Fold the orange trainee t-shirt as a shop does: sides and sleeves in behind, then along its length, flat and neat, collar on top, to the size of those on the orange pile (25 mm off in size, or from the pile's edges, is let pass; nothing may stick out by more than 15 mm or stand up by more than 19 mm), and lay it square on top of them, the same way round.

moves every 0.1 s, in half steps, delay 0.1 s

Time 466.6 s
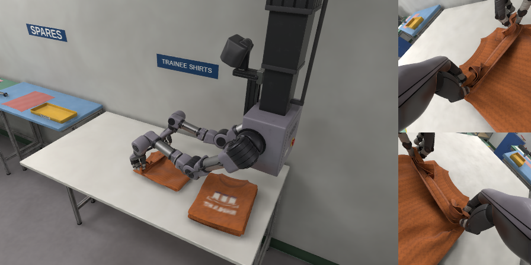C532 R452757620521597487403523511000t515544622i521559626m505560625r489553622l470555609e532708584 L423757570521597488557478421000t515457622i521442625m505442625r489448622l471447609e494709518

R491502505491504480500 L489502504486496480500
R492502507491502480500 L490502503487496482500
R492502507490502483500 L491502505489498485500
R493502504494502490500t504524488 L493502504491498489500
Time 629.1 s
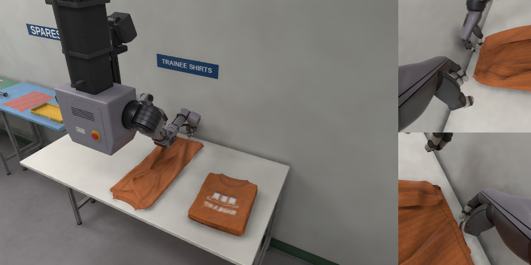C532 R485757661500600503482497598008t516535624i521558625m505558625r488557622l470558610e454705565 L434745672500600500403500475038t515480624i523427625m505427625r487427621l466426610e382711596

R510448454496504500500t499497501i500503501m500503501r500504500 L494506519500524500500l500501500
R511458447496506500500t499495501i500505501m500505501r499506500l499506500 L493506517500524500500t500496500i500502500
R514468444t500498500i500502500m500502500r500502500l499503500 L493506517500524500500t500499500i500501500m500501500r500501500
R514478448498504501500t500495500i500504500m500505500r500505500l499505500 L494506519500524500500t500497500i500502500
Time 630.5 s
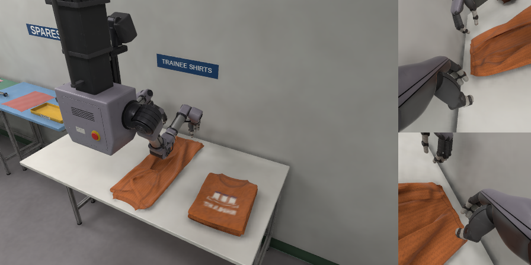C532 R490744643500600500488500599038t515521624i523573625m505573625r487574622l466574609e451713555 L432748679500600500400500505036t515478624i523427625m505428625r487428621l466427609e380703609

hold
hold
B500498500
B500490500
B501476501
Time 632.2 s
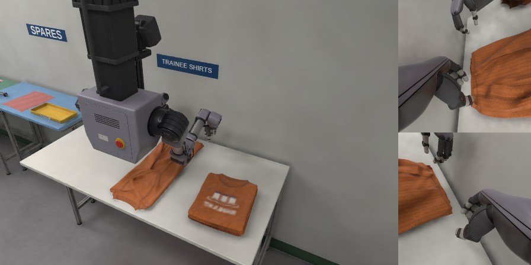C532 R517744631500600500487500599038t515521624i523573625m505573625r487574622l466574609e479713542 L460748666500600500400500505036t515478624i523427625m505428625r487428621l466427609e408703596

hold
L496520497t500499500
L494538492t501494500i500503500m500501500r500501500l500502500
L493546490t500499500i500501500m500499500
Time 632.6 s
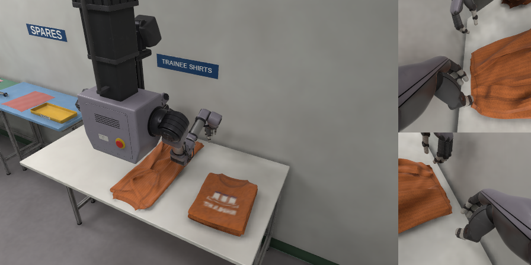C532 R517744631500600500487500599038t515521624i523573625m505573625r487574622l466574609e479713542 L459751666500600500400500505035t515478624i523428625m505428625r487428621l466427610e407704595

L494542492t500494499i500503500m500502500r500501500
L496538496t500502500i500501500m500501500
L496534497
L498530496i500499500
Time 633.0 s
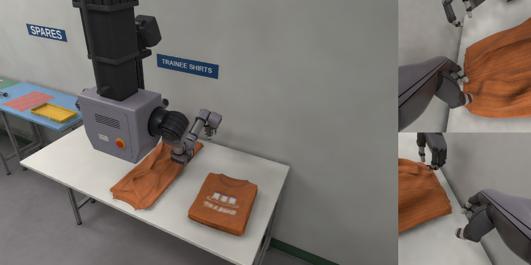C532 R517744631500600500487500599038t515521624i523573625m505573625r487574622l466574609e479713542 L458759664500600500400500505030t515474624i523430625m505429625r487429621l467428609e406705594

L499526498
L499516498
hold
hold
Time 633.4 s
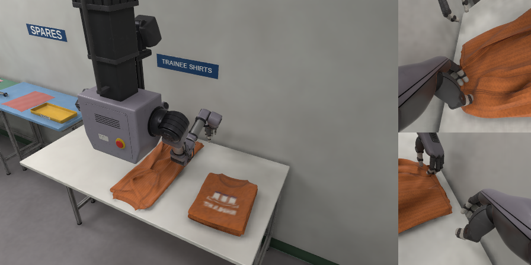C532 R517744631500600500487500599038t515521624i523573625m505573625r487574622l466574609e479713542 L458764664500600500400500505032t515477624i523429625m505429625r487429621l467428610e406705594

hold
hold
hold
L499498503
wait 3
L500502500
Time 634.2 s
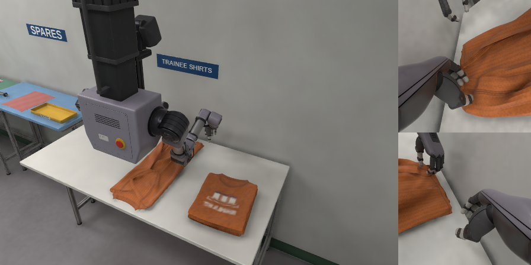C532 R517744631500600500487500599038t515521624i523573625m505573625r487574622l466574609e479713542 L458764664500600500400500505032t515477624i523429625m505429625r487429621l467428610e406705594

L500504500
L500508500
L500508500
L500508500
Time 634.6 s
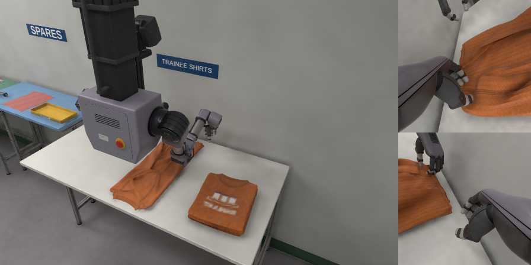C532 R517744631500600500487500599038t515521624i523573625m505573625r487574622l466574609e479713542 L458765664500600500400500505032t515477624i523429625m505429625r487429621l467428610e406705594

L500506500
hold
L500504500
hold
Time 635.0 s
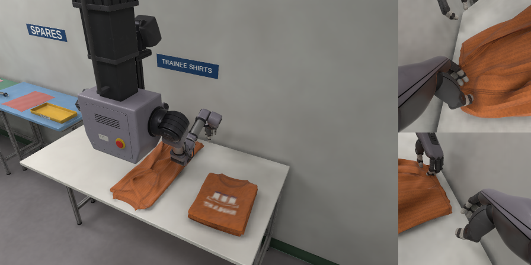C532 R517744631500600500487500599038t515521624i523573625m505573625r487574622l466574609e479713542 L458766664500600500400500505032t515477624i523429625m505429625r487429621l467428610e406705595

hold
L499500498
Lt500501501
L500502500m500500501
hold
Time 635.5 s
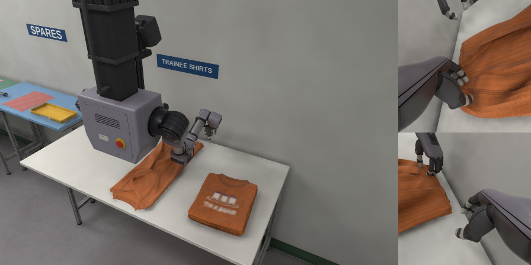C532 R517744631500600500487500599038t515521624i523573625m505573625r487574622l466574609e479713542 L458766664500600500400500505033t515477624i523429625m505429625r487429621l467428610e406705594

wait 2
Lt500497500i500501500m500502500r500501500l500501500
Lt500495499r500504500l501504500
Lt501489497i500504499m500503499r501507500l501506500
Lt501484496i499508499m500505499l501506500
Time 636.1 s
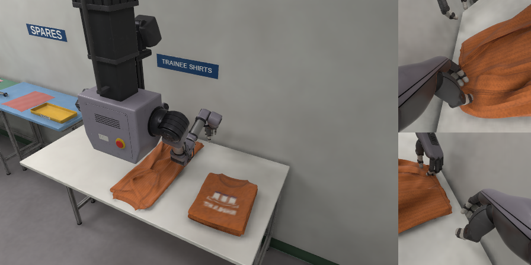C532 R517744631500600500487500599038t515521624i523573625m505573625r487574622l466574609e479713542 L458766664500600500400500505027t515473624i522431625m505431625r487432621l468432610e406705595

Lt501485496i499508498
L500502500t501482494i499510497m500506498r500502500
Lt501488496i499507498m500505498r500503500l500502500
Lt500497499i500502500m500503499l501502500
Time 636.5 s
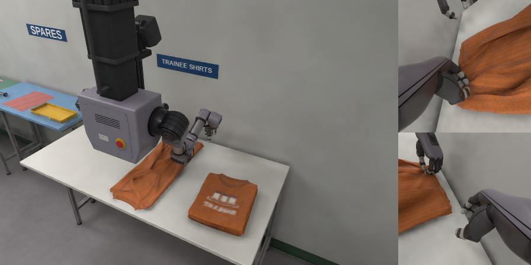C532 R517744631500600500487500599038t515521624i523573625m505573625r487574622l466574609e479713542 L458766664500600500400500505000t516454619i522440623m505438623r488437621l468436609e406705595

Lt500505502i500499501m500500501r500503500l501503500
L500502500t499507503m500500501r500503500
Lt499508503i500498501m500499501l500502500
Lt499506503i500497501
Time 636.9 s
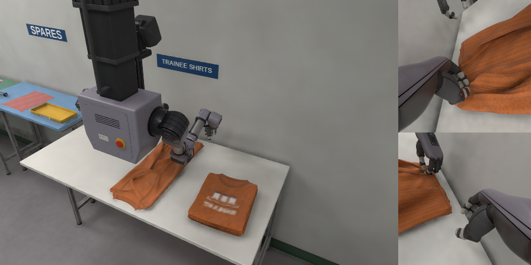C532 R517744631500600500487500599038t515521624i523573625m505573625r487574622l466574609e479713542 L458767664500600500400500505007t516460622i522440624m505438624r488440621l469439609e406705595

Lt500505502l500501500
L499502498t500504501i500498501l500501500
Lt500503501r500501500l500501500
hold
L500502500t500502501
Lt500502501i500498501m500499501r500499500l500499500
Lt500503501i500499501m500500501r500496500l499497500
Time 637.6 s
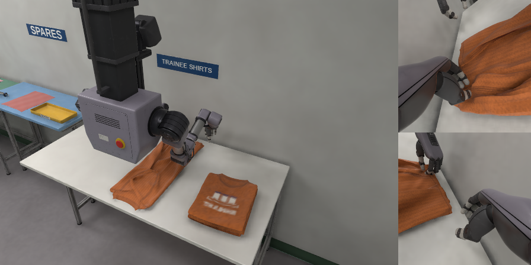C532 R517744631500600500487500599038t515521624i523573625m505573625r487574622l466574609e479713542 L458767664500600500400500505013t515466624i522438625m505438624r488441621l469440609e406705595

Li500500501
Lt500501500r500499500l500499500
Lt500499500r500502500l500502500
Lt500491498i500504499m500501500r500505500l501505500
Lt501484495i499508497m500503499l501504500
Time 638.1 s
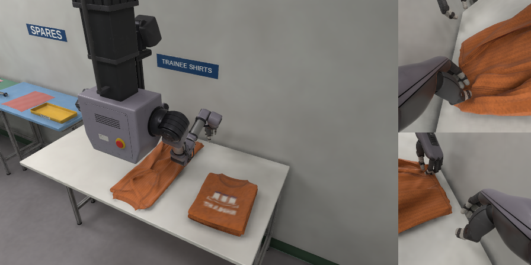C532 R517744631500600500487500599038t515521624i523573625m505573625r487574622l466574609e479713542 L458767664500600500400500505012t515466624i522439625m505438625r488440621l469439609e406705595

Lt502479492i499511496m500505498
Lt503479491i499511496m500506498r500502500l500501500
Lt503481491i499511496m500505498l500501500
Lt503480490i499512495m500505498
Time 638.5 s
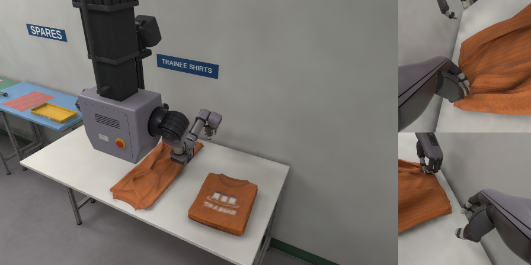C532 R517744631500600500487500599038t515521624i523573625m505573625r487574622l466574609e479713542 L458767664500600500400500505000t515455622i521442624m505442623r488444621l470442610e406705595

Lt503479490i499514495m500505499r500502500l500502500
hold
Lt503479489m500505498
Li499515494m500506498r500502500l500502500
hold
hold
Lt504479489i499515494
Lm500506497
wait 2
L500492500
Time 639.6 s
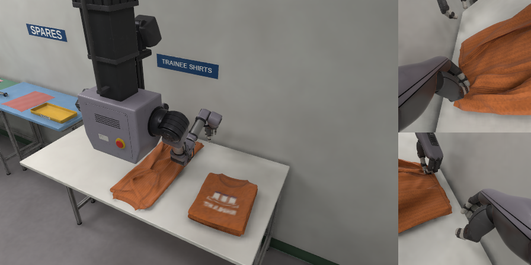C532 R517744631500600500487500599038t515521624i523573625m505573625r487574622l466574609e479713542 L458767664500600500400500505000t515454622i521443625m505443624r489447621l470446610e406705595

L500486500
L501482502500502500500
L503480501
L504478503500500500500t503478489
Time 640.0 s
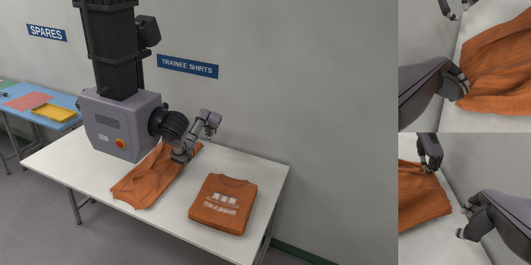C532 R517744631500600500487500599038t515521624i523573625m505573625r487574622l466574609e479713542 L458764664500600500400500506000t515454622i521443625m505443624r489447621l470446610e406705594

L504480500500498500500
L506480499500496500500
L506480499i499516494
L506480499500498500500
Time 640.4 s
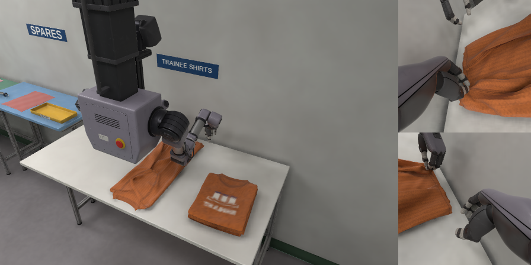C532 R517744631500600500487500599038t515521624i523573625m505573625r487574622l466574609e479713542 L459759664500600500400500504000t515454622i521443625m505443624r489447621l470446610e407705594

L506482499500498500500m500507498r500501500l500501500
L504488500m500507497
hold
Lt504477488m500507497
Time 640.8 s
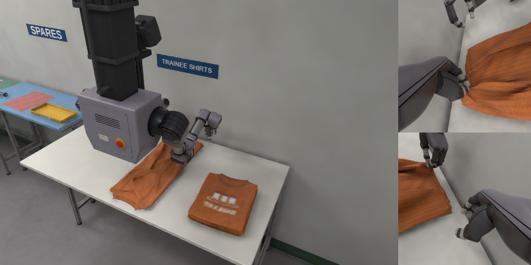C532 R517744631500600500487500599038t515521624i523573625m505573625r487574622l466574609e479713542 L460756664500600500400500503000t515454622i521443625m505443624r489448621l471447610e407705593

hold
hold
L507502496500498500500
L515504495
L523504493500496500500
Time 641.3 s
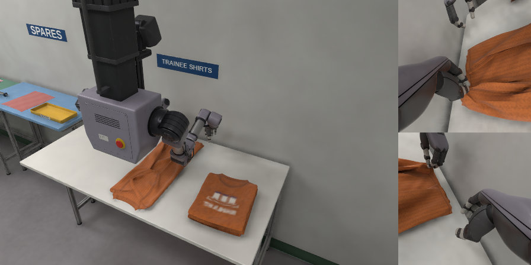C532 R517744631500600500487500599038t515521624i523573625m505573625r487574622l466574609e479713542 L461757663500600500400500502000t515454622i521443625m505443624r489448621l471447609e408705593

L524502495500496500500
L523504493500496500500
L521506494500496500500
L519510493500496500500
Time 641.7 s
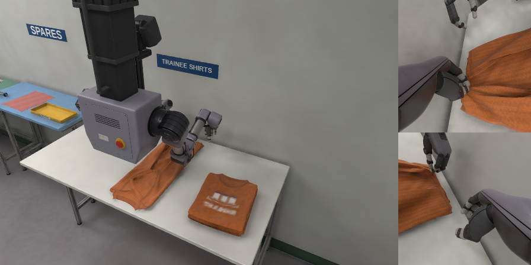C532 R517744631500600500487500599038t515521624i523573625m505573625r487574622l466574609e479713542 L466758662500600500400500499000t515454622i521443625m505443624r489448621l471447609e411704591

L520514495
L520518495502498499500
L518518495502496499500
L515520495
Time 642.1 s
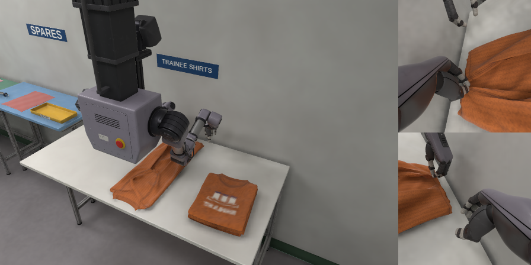C532 R517744631500600500487500599038t515521624i523573625m505573625r487574622l466574609e479713542 L470761661500600500400500497000t515454622i521443625m505443624r489448621l471447609e414704590

L515520495500498500500
L512514496500498500500
L505506497
hold
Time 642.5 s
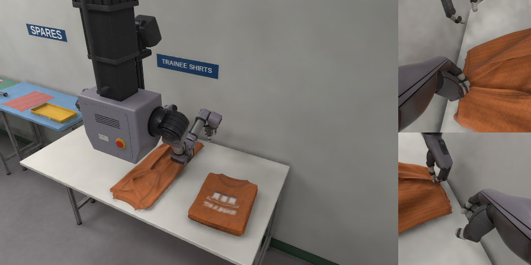C532 R517744631500600500487500599038t515521624i523573625m505573625r487574622l466574609e479713542 L473764660500600500400500495000t515454622i521443625m505443624r489448621l471447609e415703590

hold
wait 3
L496502502
L495504503t503482491i499514495m500506498r500499500
L495504503t502496498i500505498m500501499r500495500l499495500
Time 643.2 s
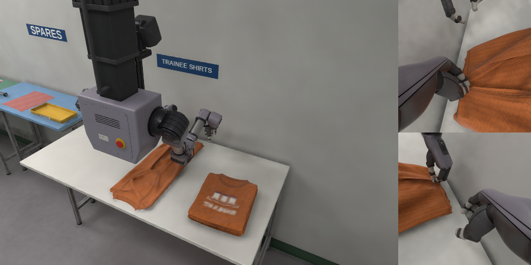C532 R517744631500600500487500599038t515521624i523573625m505573625r487574622l466574609e479713542 L472764660500600500400500495000t515454622i521443625m505443625r489448621l471447609e415703590

L496502504t501507502i500501500m500500501r500494500
L497496504t500513502i500495500m500495500r499492500l499494500
L499490503t500511502i500498500m500497501r500497500
L499480503t500510501i500495500m500495500r500496500l499495500
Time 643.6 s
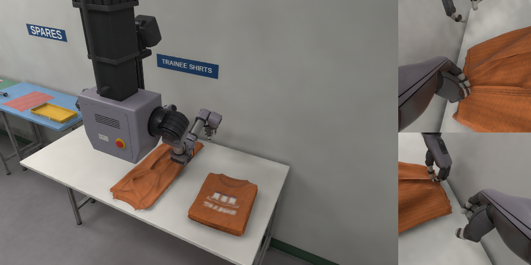C532 R517744631500600500487500599038t515521624i523573625m505573625r487574622l466574609e479713542 L471764661500600500400500495009t515465624i522441625m505440625r488440621l469441609e414703591

L496470502500498500500t500503500i500498500m500499500r500499500l499497500
L490458503500492500500t500504500i500495500m500496500r500495500l499495500
L481450503498486501500t500501500i500498500m500498500r500498500l500498500
L470450506498480501500t500504500i500495500m500495500r500495500l499495500
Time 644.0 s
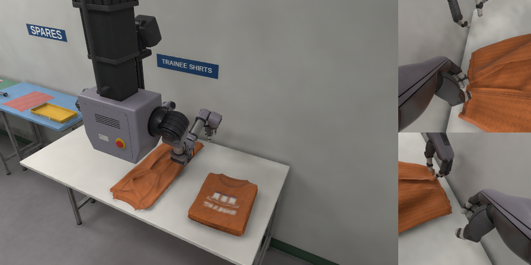C532 R517744631500600500487500599038t515521624i523573625m505573625r487574622l466574609e479713542 L469755661500600500401500490018t515469624i522437625m505437625r488437621l468436610e413705588

L456454511500474500500t500502500i500498500m500498500r500498500l500498500
L447462511500472500500t500505500i500495500m500495500r500495500l499495500
L443474511500472500500t500502500i500498500m500498500r500498500l500499500
L445484510500472500500t500505500i500496500m500495500r500495500l499496500
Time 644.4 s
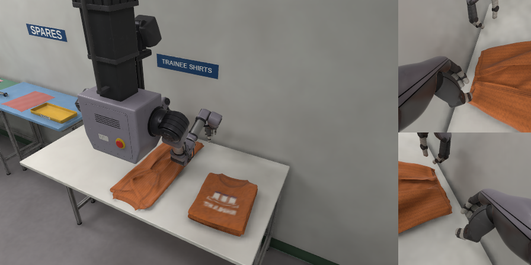C532 R517744631500600500487500599038t515521624i523573625m505573625r487574622l466574609e479713542 L459747664500600500405500470026t515473624i522433625m505433625r487433621l467432610e408711585

L447490511498472501500t500502500i500498500m500498500r500498500l500498500
L458496510498476501500t500505500i500495500m500496500r500495500l499495500
L468500507500482500500t500507500i501493500m500494500r499493500l499493500
L482500505t500509500i501492500m500492500r499492500l498492500
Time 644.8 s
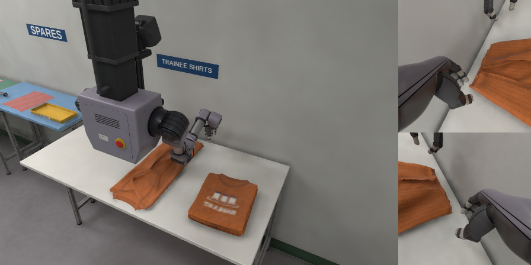C532 R517744631500600500487500599038t515521624i523573625m505573625r487574622l466574609e479713542 L449745666500600500411500453035t515478624i523428625m505428625r487427621l466427610e402714583

hold
L503500501500500500500
hold
B499501500
